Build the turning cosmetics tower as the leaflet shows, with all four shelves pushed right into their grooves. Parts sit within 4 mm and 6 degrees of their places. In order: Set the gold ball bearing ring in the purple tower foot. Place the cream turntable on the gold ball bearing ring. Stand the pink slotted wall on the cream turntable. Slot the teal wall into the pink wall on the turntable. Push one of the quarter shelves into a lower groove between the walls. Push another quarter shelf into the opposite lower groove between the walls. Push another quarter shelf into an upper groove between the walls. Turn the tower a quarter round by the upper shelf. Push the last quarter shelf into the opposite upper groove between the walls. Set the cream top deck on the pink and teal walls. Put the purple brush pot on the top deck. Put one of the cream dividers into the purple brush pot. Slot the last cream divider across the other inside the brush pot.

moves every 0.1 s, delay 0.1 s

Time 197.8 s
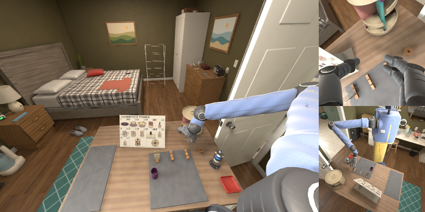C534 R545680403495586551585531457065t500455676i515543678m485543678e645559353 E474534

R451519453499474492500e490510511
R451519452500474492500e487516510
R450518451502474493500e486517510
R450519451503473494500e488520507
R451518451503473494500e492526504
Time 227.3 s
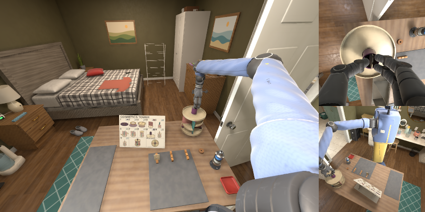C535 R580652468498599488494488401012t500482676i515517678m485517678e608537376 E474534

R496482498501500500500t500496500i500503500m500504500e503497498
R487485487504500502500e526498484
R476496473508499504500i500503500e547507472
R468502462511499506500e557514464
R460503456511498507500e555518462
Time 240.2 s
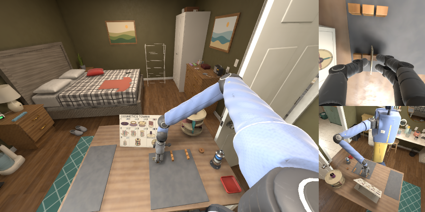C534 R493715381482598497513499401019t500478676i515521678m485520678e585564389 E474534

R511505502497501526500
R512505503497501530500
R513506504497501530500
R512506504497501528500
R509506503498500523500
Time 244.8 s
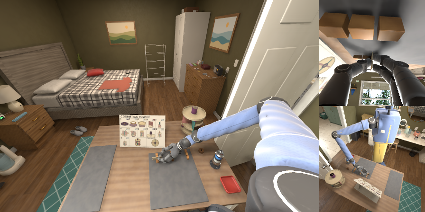C534 R498719382424564491512500401000t500490676i515510678m485510677e630583363 E474534

R499480500
R499477502501499499500
R502470506503498498500
R509464512506497496500e524475482
R520463523512494493500
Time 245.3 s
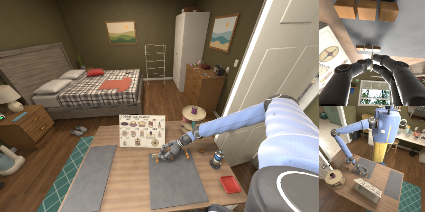C534 R499708382425565491513502401000t500490676i515510678m485510677e635577360 E474534

R528465532517491490500
R534465538520490488500
R535465539520490486500
R535465539520489485500
R534465540519488485500e520483478
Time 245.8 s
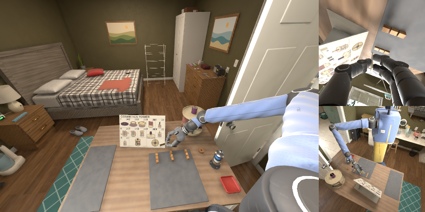C534 R516686401439579505531530410000t500490676i515510678m485510677e648563349 E474534

R534465540518488484500
R535465539518488483500
R535465539517487482500
R535464539517487482500
R535465539516488482500
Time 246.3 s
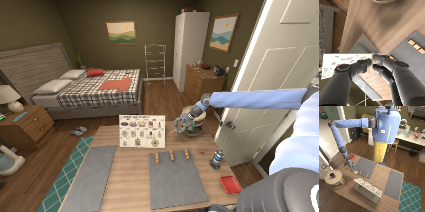C534 R535668421459588522560544433000t500490676i515510678m485510677e652557344 E474534

R535465539516488481500
R534465539516488481500
R534465539516488481500e509495487
R535466539515488480500
R534465539514488479500
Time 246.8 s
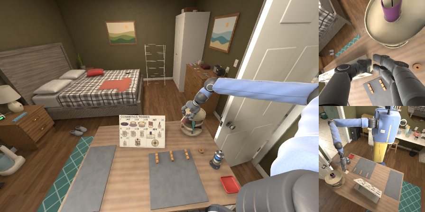C534 R555649441479589541585537462000t500490676i515510678m485510677e653552342 E474534

R535466539513488478500
R534466540512488478500
R532469536511489479500
R528474532509491481500
R521487524507494485500
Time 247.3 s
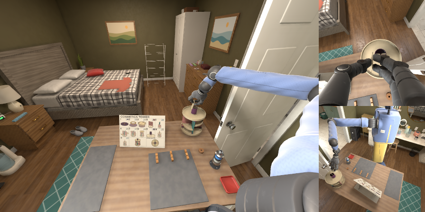C534 R574631461499582558599510488000t500490676i515510678m485510677e652550343 E474534

R512501517505496490500e508505489
R505512509503498495500e509505488
R500516503
R498512500501500499500
hold
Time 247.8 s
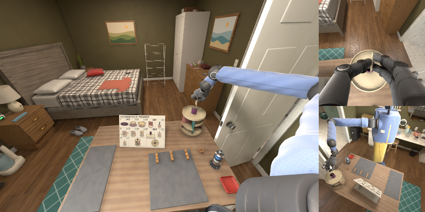C534 R579633467505578562600498494000t500490676i515510678m485510677e652550343 E474534

hold
hold
hold
hold
R497502501
hold
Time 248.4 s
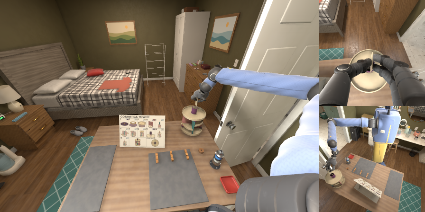C534 R580633467506577563600498494000t500490676i515510678m485510677e652550343 E474534

hold
hold
R497502501500502500500
R497502501500503499500
R496503501500504499500
R496503501500504499500
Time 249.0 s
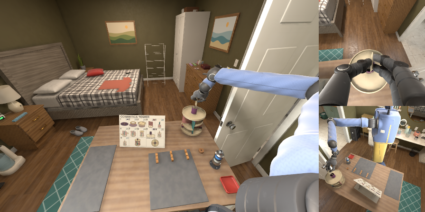C534 R579634467508577563600497491000t500490676i515510678m485510677e651549344 E474534

R496503502500504499500
R496503502500504499500
R496503501500504499500
R496503501500503499500
hold
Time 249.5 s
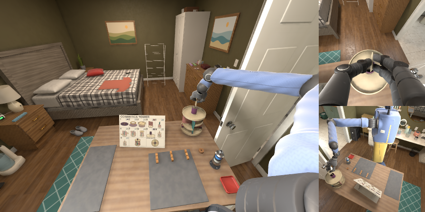C534 R579635467513577563599496484000t500490676i515510678m485510677e647548348 E474534

hold
hold
hold
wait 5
R498502500499500499500
R498504499499499499500
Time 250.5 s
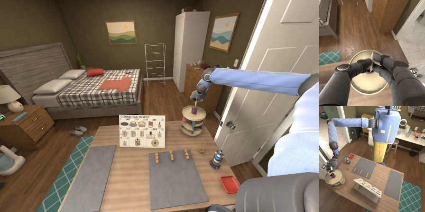C534 R579635468514577563598496483000t500490676i515510678m485510677e646548349 E474534

R498506499500499499500
R498507499
R497506500
R497507500
R498507501
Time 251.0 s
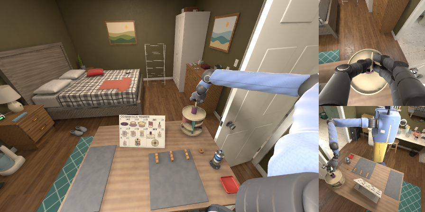C534 R579637467514576563599495484000t500490676i515510678m485510677e647548349 E474534

R498507502
R498506502
R497507501
R497507500
R497507500
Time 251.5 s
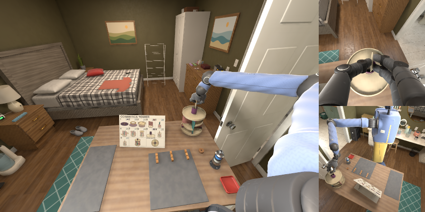C534 R579640468514577563599495484000t500490676i515510678m485510677e646549349 E474534

R498506500
R498507500m500496499
R498507500
R498507500
R497507501
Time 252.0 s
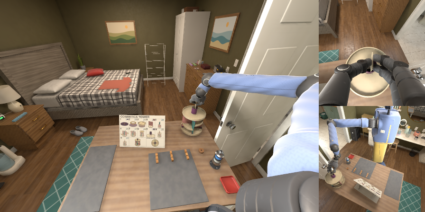C534 R579643468514577563599495484000t500490676i515510678m485511678e646550349 E474534

R497507501
R497507500
R497506500
R497506500
R497506501
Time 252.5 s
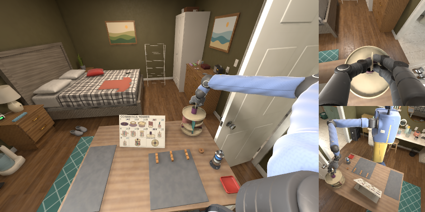C534 R579646468514577563599495484000t500490676i515510678m485511678e646550350 E474534

R497507500
R497507500
R497506500
hold
R499500500
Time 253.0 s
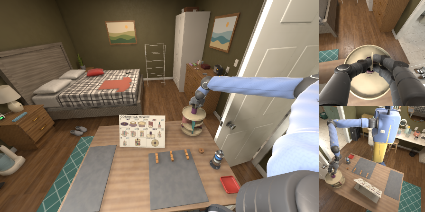C534 R578648468514576563599495484000t500490676i515510678m485511678e645551350 E474534

Rm500494498
R498501501
hold
hold
hold
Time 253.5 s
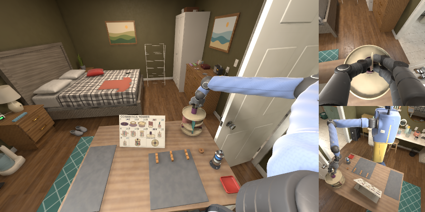C534 R579648468514577563599495484000t500490676i515510678m485510678e646551350 E474534

R497501500t500505498i500496498m500496498
Rt500502499i500499499m500499499
Rt500499500i500501500m500501500
Rt500498500i500502500m500502500
Rt500497500i500503500m500503500
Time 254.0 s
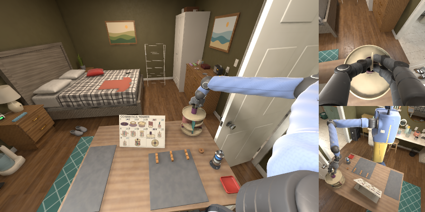C534 R578648468514577563599495484001t500488676i515512678m485512678e646551350 E474534

Rt500496500i500504500m500504500
Rt500495500i500504500m500504500
hold
Rt500497500
hold
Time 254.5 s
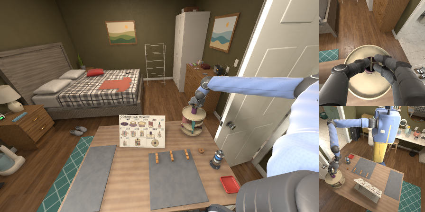C534 R579648468514576563599495484010t500483676i515516678m485516678e646551350 E474534

hold
hold
R497491498
R496479495t500494500i500505500m500505500
R492469491t500486500i500514500m500514500
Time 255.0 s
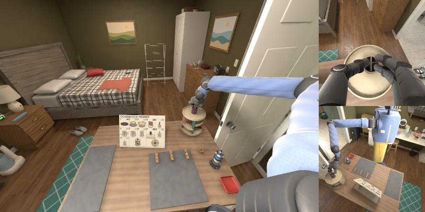C535 R578645467514576563599495484013t500481676i515517678m485517678e646550349 E474534

R487464488t500484500i500517500m500517500
R474467482
R462474476
R454480473499500499500e493491507
R454482473e492489507
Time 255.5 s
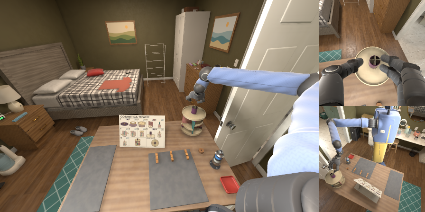C534 R568629457514576563599495484047t500465676i515534678m485534678e643545353 E474534

R457484475e493491506
R462487478e495493504
R471490484e499492500
R479494489e504490495
R487497494
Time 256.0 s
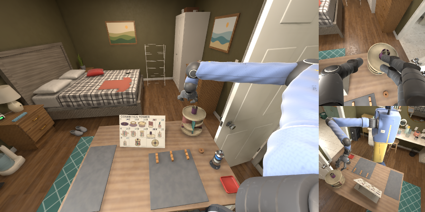C534 R552621447514576563599495485047t500464676i515534678m485534678e635538360 E474534

hold
hold
hold
hold
hold
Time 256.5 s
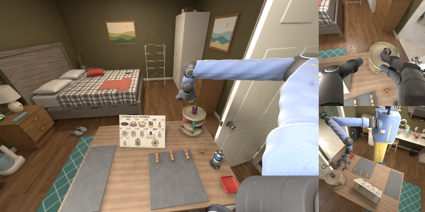C534 R549620445514577563599494484047t500464676i515534678m485534678e632535362 E474534

hold
hold
hold
hold
hold
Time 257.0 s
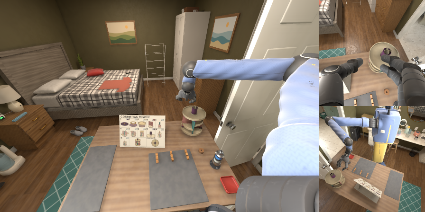C534 R549620445514577563599494484047t500464676i515534678m485534678e632534361 E474534

hold
R498502501
hold
hold
hold
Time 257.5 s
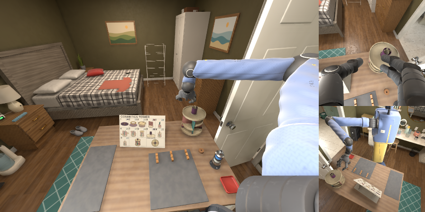C534 R549620445514577563599494484047t500464676i515534678m485534678e632534362 E474534

done
